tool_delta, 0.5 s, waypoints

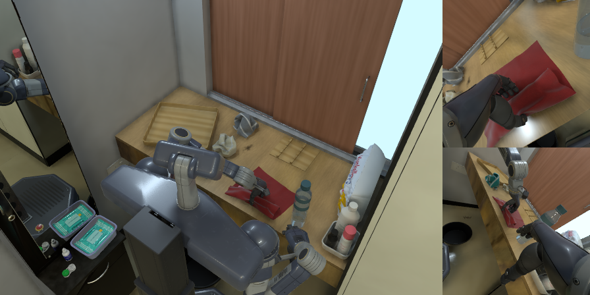R 232 1302 752, -2 98 20, -11 -20 97, 96, tips 15 -12 123, 21 106 124, 4 106 125, -13 107 122, -28 104 102. L 138 1417 1061, -8 99 -10, -64 -13 -76, 55, tips 15 -12 124, 21 -82 125, 4 -82 125, -13 -83 121, -28 -85 109. Base. Camera 2235, -1 72 70, 100 1 0

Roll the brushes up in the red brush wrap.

R500500500 L501505505515500502503t500500500l500500501 B500500500
